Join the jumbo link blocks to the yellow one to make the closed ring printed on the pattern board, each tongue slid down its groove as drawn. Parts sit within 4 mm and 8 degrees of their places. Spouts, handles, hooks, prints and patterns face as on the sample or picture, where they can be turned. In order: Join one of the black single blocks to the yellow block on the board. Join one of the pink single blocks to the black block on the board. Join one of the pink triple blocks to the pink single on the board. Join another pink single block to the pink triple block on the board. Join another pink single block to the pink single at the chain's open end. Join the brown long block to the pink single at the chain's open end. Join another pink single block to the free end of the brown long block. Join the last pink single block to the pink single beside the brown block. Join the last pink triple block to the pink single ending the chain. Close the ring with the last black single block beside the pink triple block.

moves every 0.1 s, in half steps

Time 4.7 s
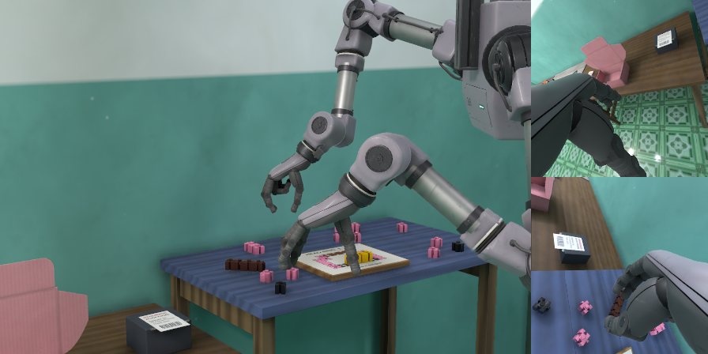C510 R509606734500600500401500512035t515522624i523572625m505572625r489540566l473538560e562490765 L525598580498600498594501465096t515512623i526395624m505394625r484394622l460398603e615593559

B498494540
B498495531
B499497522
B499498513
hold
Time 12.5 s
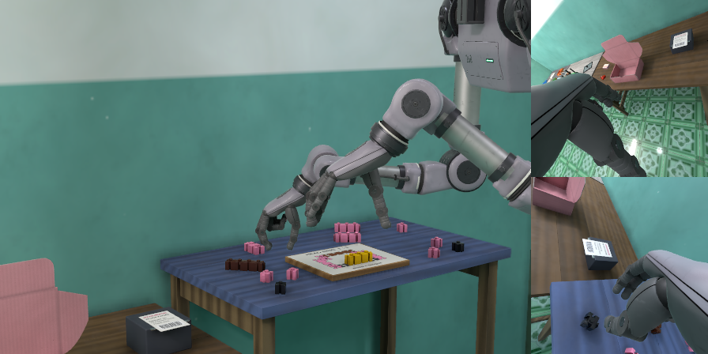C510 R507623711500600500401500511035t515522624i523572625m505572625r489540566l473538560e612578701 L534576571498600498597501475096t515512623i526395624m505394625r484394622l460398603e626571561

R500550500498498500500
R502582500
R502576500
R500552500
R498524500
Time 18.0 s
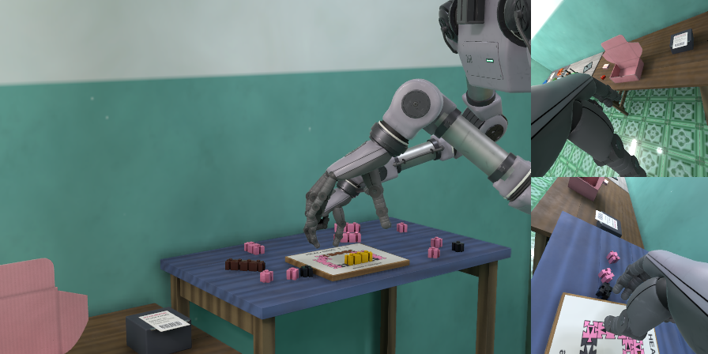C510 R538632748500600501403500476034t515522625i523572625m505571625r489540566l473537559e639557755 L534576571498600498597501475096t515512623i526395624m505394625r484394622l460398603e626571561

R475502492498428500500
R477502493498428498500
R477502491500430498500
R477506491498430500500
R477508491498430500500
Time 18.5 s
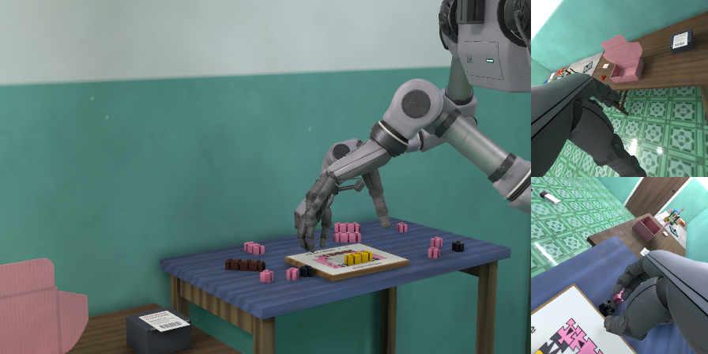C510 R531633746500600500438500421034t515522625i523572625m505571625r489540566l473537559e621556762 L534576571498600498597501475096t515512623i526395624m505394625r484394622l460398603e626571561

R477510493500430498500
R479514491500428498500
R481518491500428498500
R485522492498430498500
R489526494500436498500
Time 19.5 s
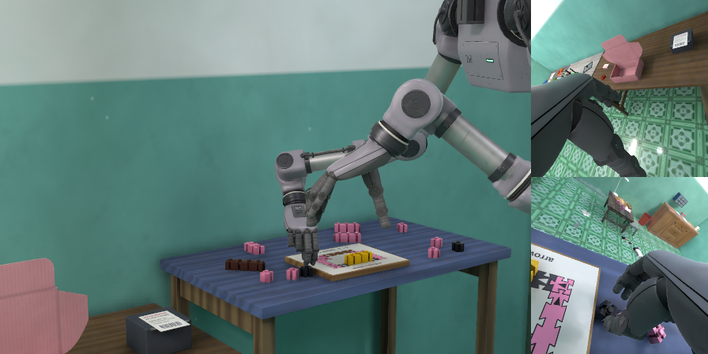C510 R526641744500600500521500402034t515522625i523572625m505571625r489540566l473537559e588564744 L534576571498600498597501475096t515512623i526395624m505394625r484394622l460398603e626571561

R500500500500500500500
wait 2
R500512500
R500524500
R500528498500502500500
R500524498t500502500m500499500
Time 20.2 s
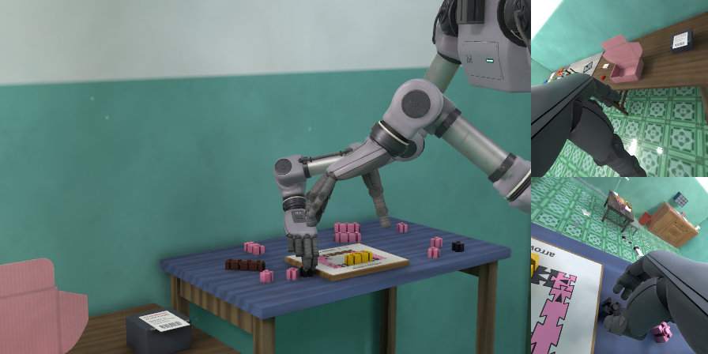C510 R526645744500600500521500402034t515522625i523572625m505571625r489540566l473537559e585564742 L534576571498600498597501475096t515512623i526395624m505394625r484394622l460398603e626571561

R500518500t500506500i500496500m500495500
R500510500
Rt500505500i500496500m500495500
R500502500t500504500i500496500m500495500
Rt500504500m500495500
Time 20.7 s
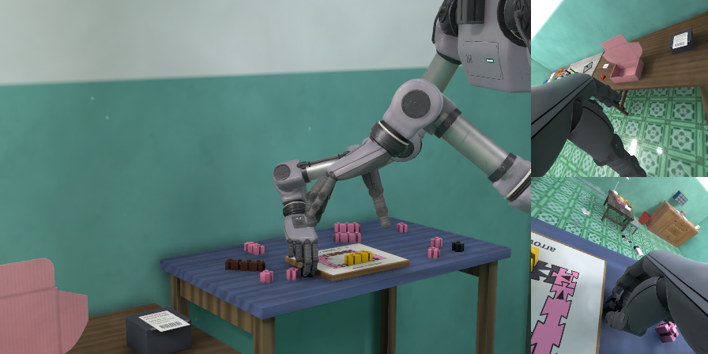C510 R526648744500600500521500402023t516529625i522567625m505565625r489540566l473537559e583564741 L534576571498600498597501475096t515512623i526395624m505394625r484394622l460398603e626571561

Rt499499500i500496500m500501500
Rt500509497i500498499m500496498r500500499
Rt502523492i499492497m500490495r500500497l500501498
R500496500t504534485i499486495m500483492l500500497
R500482500500502500500t504534485i499484495m500482492r500500497
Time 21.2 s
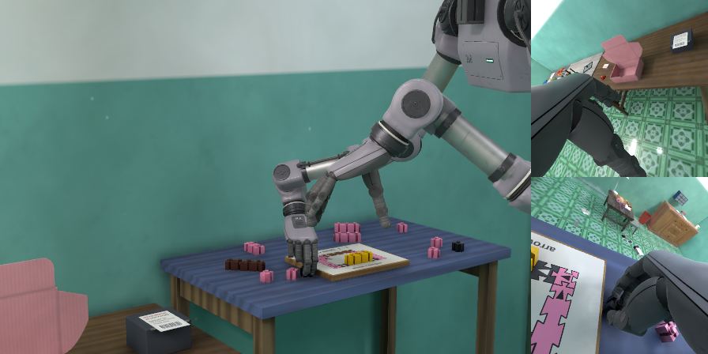C510 R526648744500600500521500402019t515531624i522565625m505565625r489540564l473538557e584564741 L534576571498600498597501475096t515512623i526395624m505394625r484394622l460398603e626571561

R500468502500508500500i499484495r500500497l500500498
R502462502500532500500r500500497l500500498
R504462503500556500500r500500497l500500498
R510464503500568500500r500501497l500500498
R510466503500572500500
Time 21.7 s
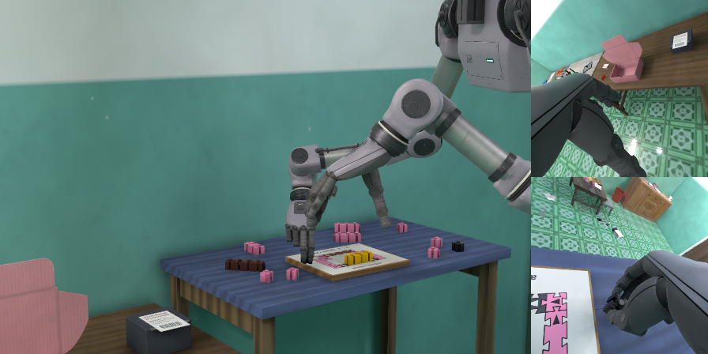C510 R527638744501600501486501401018t515532624i522565625m505564625r489541559l473537554e600563751 L534576571499600498597501475096t515512623i526395624m505394625r484394622l460398603e626571560

R514468504500574502500t505533485r500501497l500501498
R517474507498572502500
R519478507498572502500
R521482509500574502500i499483494r500501499l500501499
R525486510500572502500
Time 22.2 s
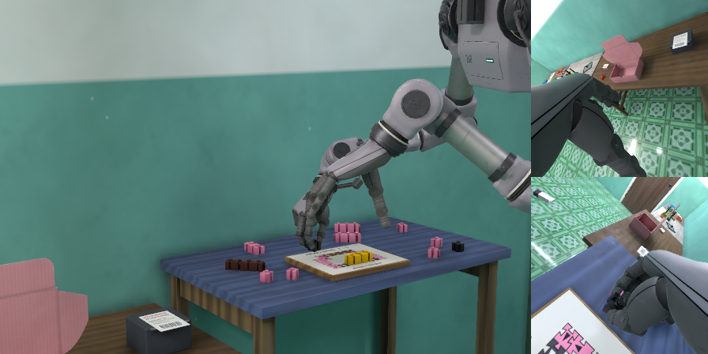C510 R531631746501600500426501433018t515532624i522565625m505564625r488542556l473539552e623555762 L534576571499600498597501475096t515512623i526395624m505394625r484394622l460398603e626571560

R527490510500572502500
R527494510500572502500
R527498510500572502500r500501500l500501499
R527500510502574500500
R529502512502574500500
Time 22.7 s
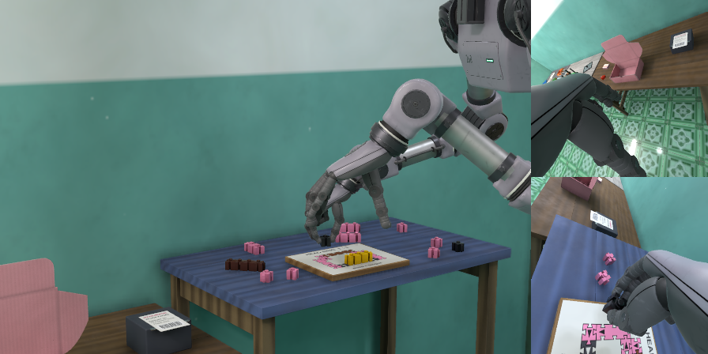C510 R539629749501600499400501494018t515532624i522565625m505564625r488543556l472540551e640557755 L534576571499600498597501475096t515512623i526395624m505394625r484394622l460398603e626571560

R529504512502574500500
R531508512502574500500
R531510512502572500500
R531514512502572498500
R525520512502568498500
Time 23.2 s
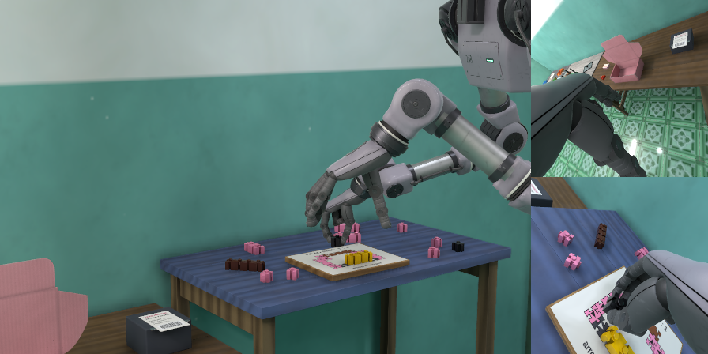C510 R546630751500600499415500553018t515532624i522565625m505564625r488543556l472540551e647563739 L534576571498600498597501475096t515512623i526395624m505394625r484394622l460398603e626571561

R519526509502562500500
R513524506502544498500
R506516501500526498500
R500508500500514500500
hold
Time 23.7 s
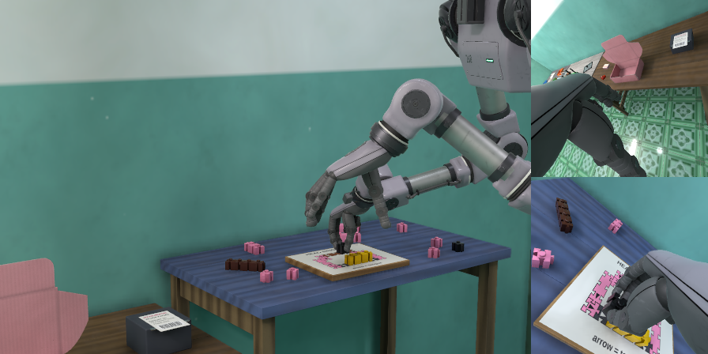C510 R549635753500600499444500583018t515532624i522565625m505564625r488543556l472540551e643568729 L534576571498600498597501475096t515512623i526395624m505394625r484394622l460398603e626571561

hold
hold
R502502500502496500500
R504506499503494505500
R505510497503492507500
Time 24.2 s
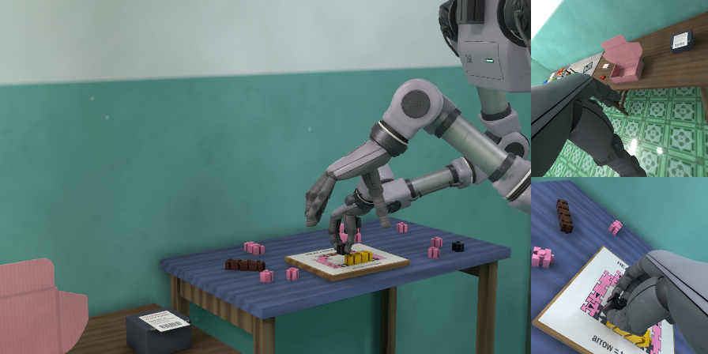C510 R550636753498600501443498582018t515532624i522565625m505564625r488543556l472540551e644568729 L534576571498600498597501475096t515512623i526395624m505394625r484394622l460398603e626571561

R505512497
R502510498
R500508500498500502500
R500508502
R500508502
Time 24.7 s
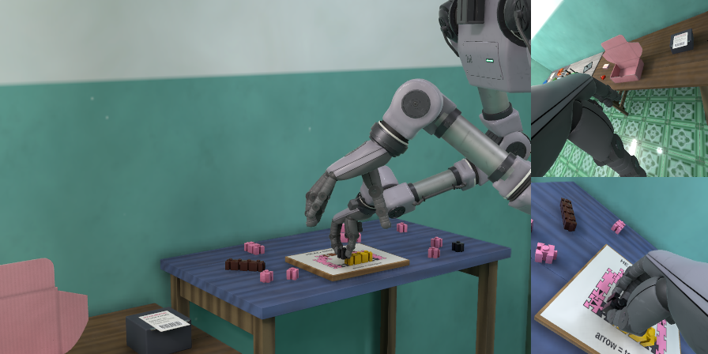C510 R550639752496600501442497581018t515532624i522565625m505564625r488543556l472540551e645568728 L534576571498600498597501475096t515512623i526395624m505394625r484394622l460398603e626571561

R500508500
R500508500
R500508500
R500510500
R500512500
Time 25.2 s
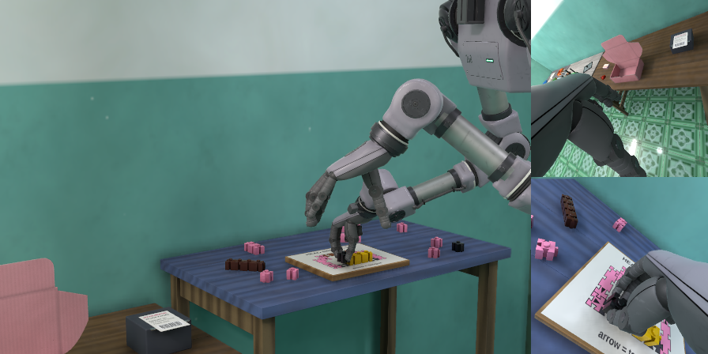C510 R550642752496600500442497581018t515532624i522565625m505564625r488543556l472540551e645568728 L534576571498600498597501475096t515512623i526395624m505394625r484394622l460398603e626571561

R500510500502500498500
R500510500
R500510500
R500508500
hold
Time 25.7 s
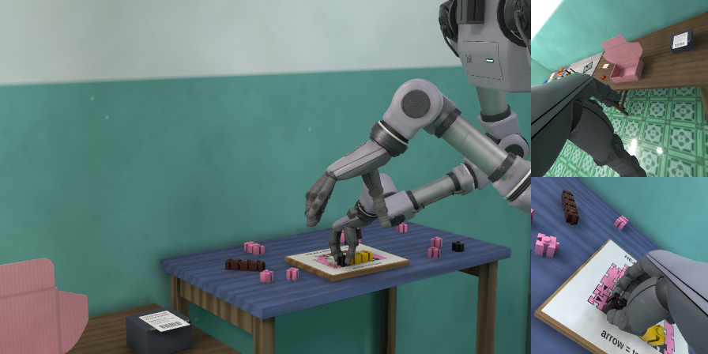C510 R550644752497600502442497581018t515532624i522565625m505564625r488543556l472540551e643569726 L534576571498600498597501475096t515512623i526395624m505394625r484394622l460398603e626571561

R500504498500500498500
hold
Rt505532486
Rt504523491i499488496m500487494
R502502500t501507498i500496499m500496499
Rt499500500i500501500m500501500
R502500500t499500500
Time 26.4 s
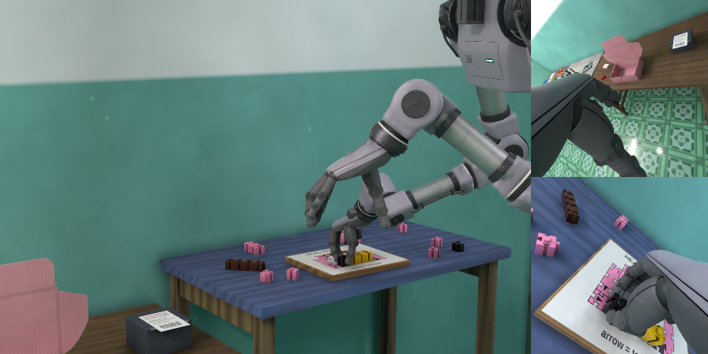C510 R550644752497600502441497581021t516530624i522566625m505565625r488543556l472540551e643569726 L534576571498600498597501475096t515512623i526395624m505394625r484394622l460398603e626571561

Rt500500499i500501500m500501500
R500498500t500500499i500501500
R500492500t500497500i500503500m500503500
R500478500t500492500i501506500m500506499r500498503l500499503
R496464497500496500500t500493501m500505500r500499505l501498505
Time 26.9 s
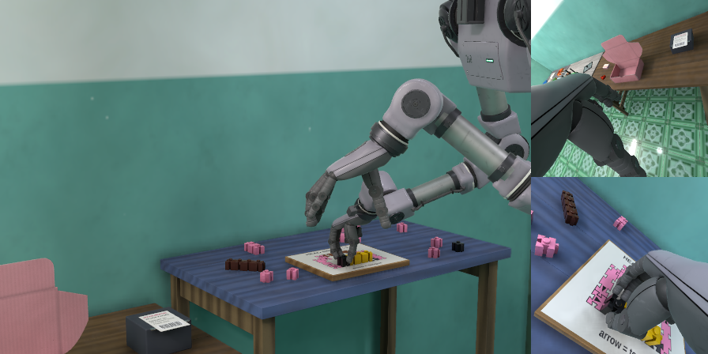C510 R550642752498600502441497581029t515526624i523570625m505569625r488543556l472540551e644569727 L534576571498600498597501475096t515512623i526395624m505394625r484394622l460398603e626571561

R479456491500488500500i500503500r500499505l501498506
R458456484500478500500t500499500i500500501r500499506l500499505
R427466471498466498500i500498500l500500504
R406482462498456498500i500498500r500499504l500500502
R395496459498452498500r500499502
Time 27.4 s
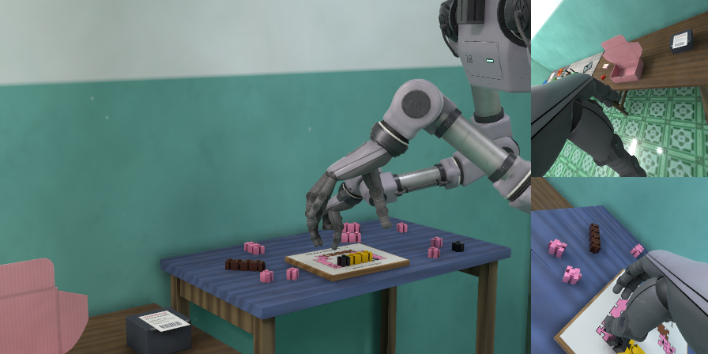C510 R535632747498600501423498564035t515522624i523572625m505572625r489541565l473538559e636571727 L534576571498600498597501475096t515512623i526395624m505394625r484394622l460398603e626571561

R403510460498454498500
R420524468500460498500
R439536475500468500500
R470538486500480500500
R489530494500488500500
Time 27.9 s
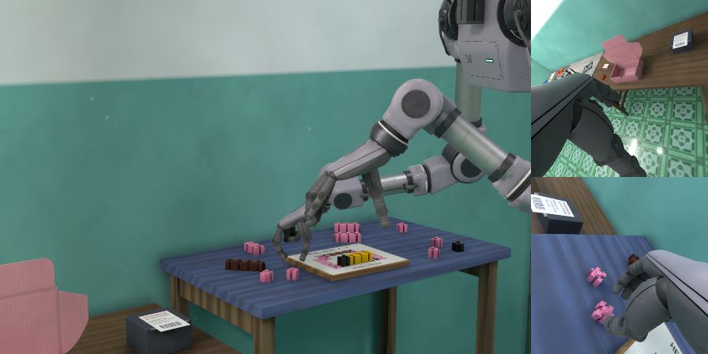C510 R516639739500600500406500535035t515522624i523571625m505572625r489540566l473538559e619576723 L534576571498600498597501475096t515512623i526395624m505394625r484394622l460398603e626571561

R498518500
hold
hold
R500502500
R500512500
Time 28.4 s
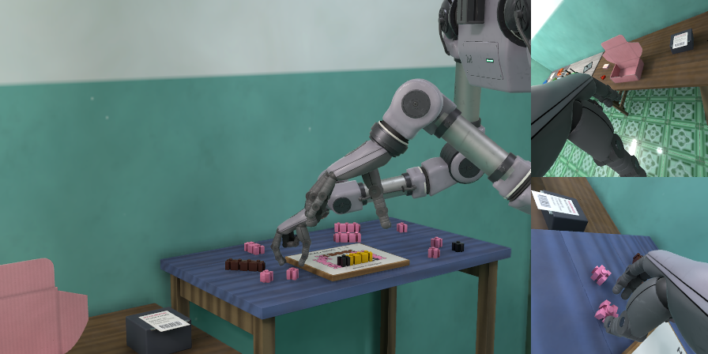C510 R516641739500600500406500533035t515522624i523571625m505572625r489540566l473538559e618576723 L534576571498600498597501475096t515512623i526395624m505394625r484394622l460398603e626571561

R500522500
R500526500
R500524500i500499500m500498500
R500518500t500504500i500496500m500495500
R502510500i500496500m500495500
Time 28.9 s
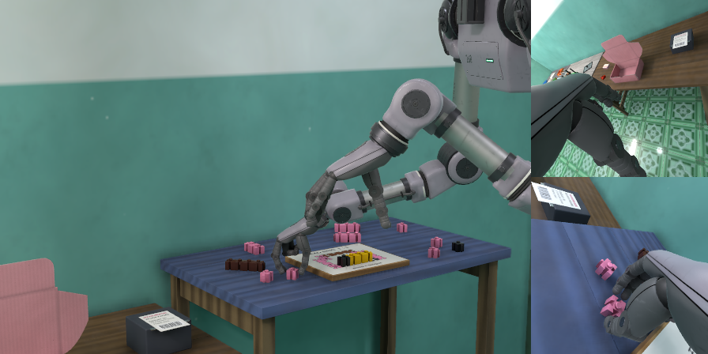C510 R516647739500600500406500533034t515522624i523571625m505571625r489540566l473538559e616576721 L534576571498600498597501475096t515512623i526395624m505394625r484394622l460398603e626571561

R500504500i500495500m500495500
Rt500503500i500495500m500495500
Ri500495500m500495500
Rt500503500i500495500m500495500
Rt500499500i500499500m500499500
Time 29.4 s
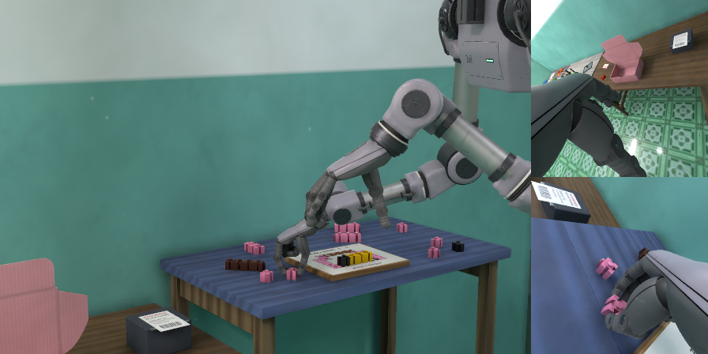C510 R516648739500600500406500533022t515526624i522563626m505562626r489540566l473538559e616576721 L534576571498600498597501475096t515512623i526395624m505394625r484394622l460398603e626571561

Rt501513497i500494498m500495497r500500499l500500499
R500498500t502527491i499488496m500489495r500500497l500500497
R500482500t504536485i499484493m500484492
R502464500500502500500t504534486i499483494r500500497l500500498
R510444503500514500500t504534486i499482493m500483492r500500497l500500498
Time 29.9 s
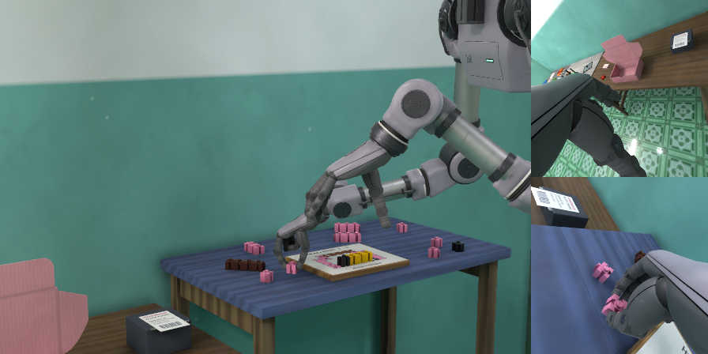C510 R516643739500600500406500535018t515529624i522563625m505562625r489540562l473538556e617576722 L534576571498600498597501475096t515512623i526395624m505394625r484394622l460398603e626571561

R519432507500526500500l500500498
R534436515500534500500r500500497l500500498
R551454521500536500500
R573474529500542498500r500501497l500501498
R588490533500550498500
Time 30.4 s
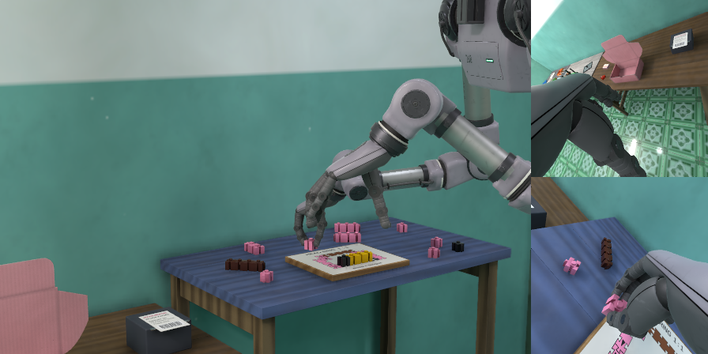C510 R530630744500600500424500565018t515529624i522562625m505562625r488541558l473538553e629574724 L534576571499600498597501475096t515512623i526395624m505394625r484394622l460398603e626571560

R586508533500548500500
R575522529500540500500t505534485r500501499l500501499
R548528519500526500500
R525528510500516498500
R506518503r500501499l500501499
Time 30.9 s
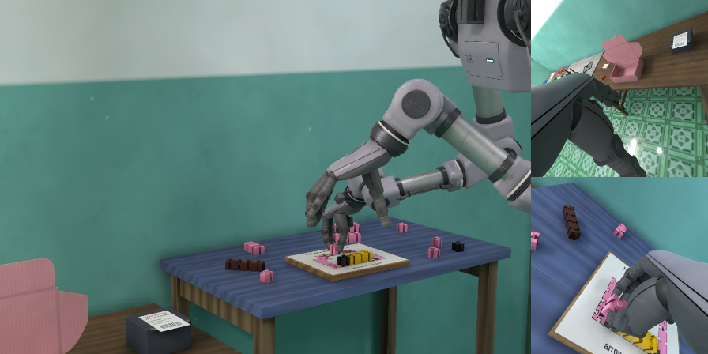C510 R544635750500600500444500583018t515529624i522563625m505562625r488542557l472539552e639571725 L534576571499600498597501475096t515512623i526395624m505394625r484394622l460398603e626571560

hold
hold
hold
R500500498500500502500
R502504498499498506500
R504508501499498508500
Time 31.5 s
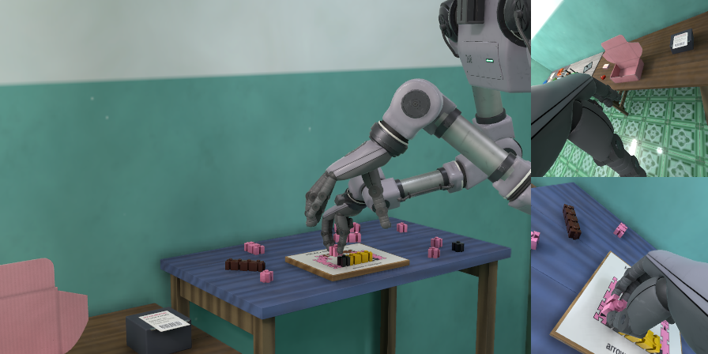C510 R544636749498600499444500583018t515529624i522563625m505562625r488543556l472540551e639571725 L534576571498600498597501475096t515512623i526395624m505394625r484394622l460398603e626571561

R502510502
R500512502
R500510500
R502508500498498502500
R500508500
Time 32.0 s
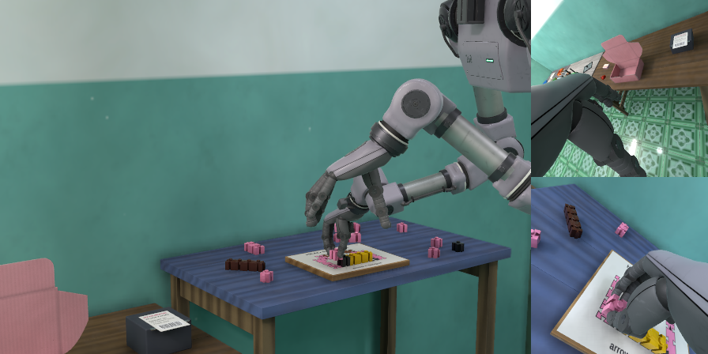C510 R544638750496600499444499583018t515529624i522563625m505562625r488543556l472540551e640571725 L534576571498600498597501475096t515512623i526395624m505394625r484394622l460398603e626571561

R500508500
R500508498
R500508500
R500510500
R500510500
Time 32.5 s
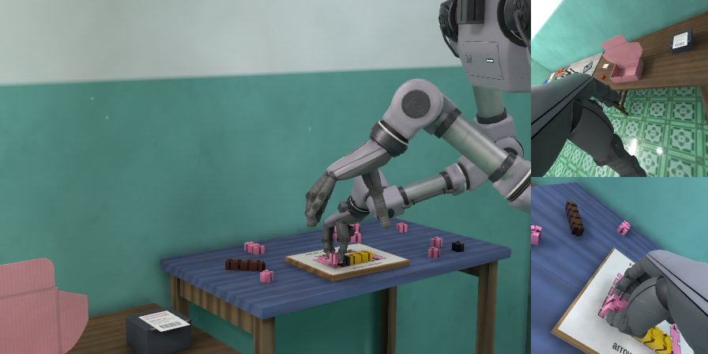C510 R544641750496600498444499583018t515529624i522563625m505562625r488543556l472540551e640571725 L534576571498600498597501475096t515512623i526395624m505394625r484394622l460398603e626571561

R500510500502500498500
R498510500
R500510500
R500510500500500498500
hold
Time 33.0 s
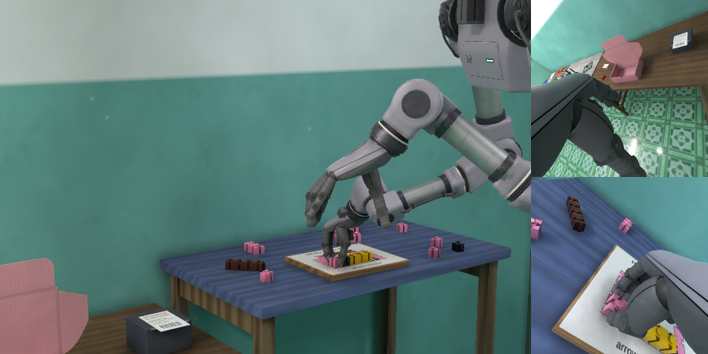C510 R544644750497600499443499582018t515529624i522563625m505562625r488543556l472540551e638572723 L534576571498600498597501475096t515512623i526395624m505394625r484394622l460398603e626571561

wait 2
Rt503518495i499490497m500491497
Rt499500500i500499500m500499500
R502500498t500499500i500501500m500501500
hold
Rt500500499i500501500m500501500
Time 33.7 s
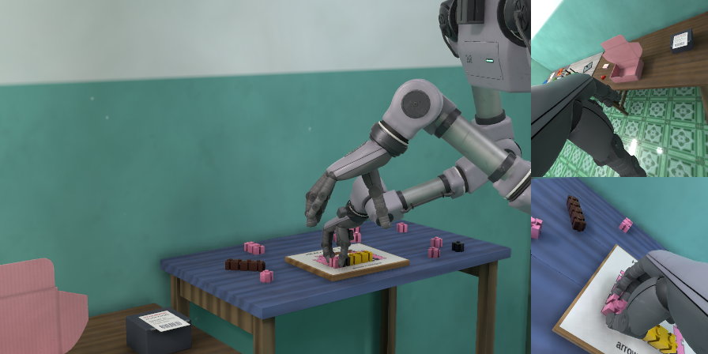C510 R544644749497600499444499583023t515527624i522564625m505564625r488543556l472540551e638572723 L534576571499600498597501475096t515512623i526395624m505394625r484394622l460398603e626571561

R500496500i500501500
R500482500t500496500i500505500m500505500
R499464504500502500500t500493500i501507499m500508499r500498505l500499504
R502452529500508500500t500496501i501505500r500499505l501497505
R506450557500512500500m500503500r500500506l501498506
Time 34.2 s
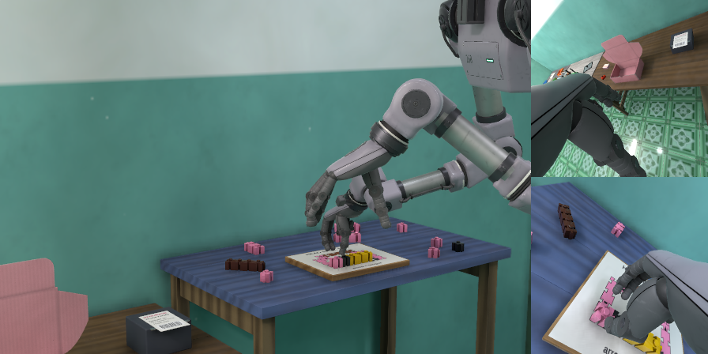C510 R545637752497600499446499584035t515521624i523571625m505571625r488541560l473539554e640570727 L534576571498600498597501475096t515512623i526395624m505394625r484394622l460398603e626571560

R510464588500516498500r500499505l500499504
R511482609500520498500r500499504l500500503
R512494617502524498500r500499503l500500502
R513498619502524498500
R513500621500526500500
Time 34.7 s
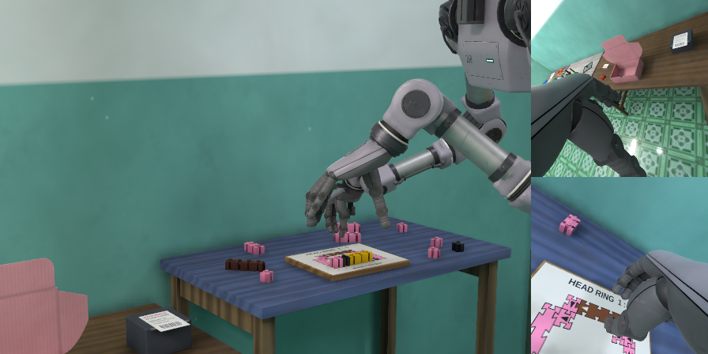C510 R548632780498600500463499593035t515522624i523571625m505572625r489540565l473538559e637559753 L534576571498600498597501475096t515512623i526395624m505394625r484394622l460398603e626571560

R513500621500526500500
R514500617500526498500
R512500617500526498500
R511500619502524498500
R512506615502522498500
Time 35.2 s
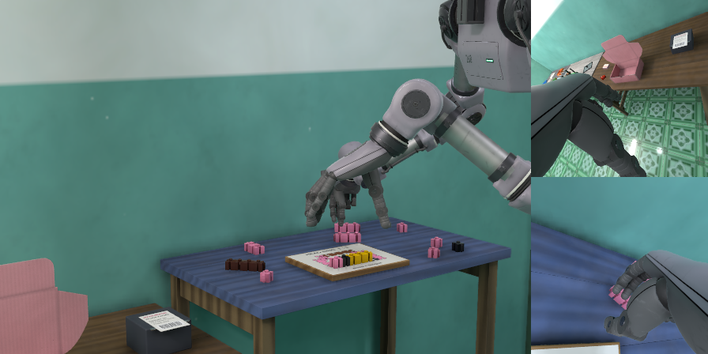C510 R553632816499600500488500599035t515522624i523571625m505572625r489540566l473538559e628548768 L534576571498600498597501475096t515512623i526395624m505394625r484394622l460398603e626571560

R510522600500520498500
R509538578500516498500
R506542545502510500500
R502536516502506500500
R502522500
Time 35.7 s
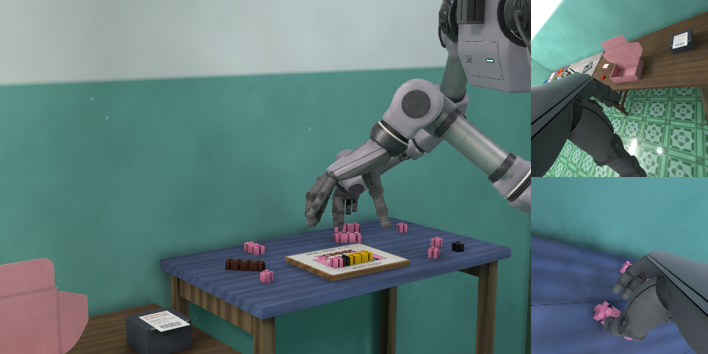C510 R555641831499600499500501600035t515522624i523571625m505572625r489540566l473538559e616554765 L534576571498600498597501475096t515512623i526395624m505394625r484394622l460398603e626571561

hold
hold
hold
hold
hold
R498512500
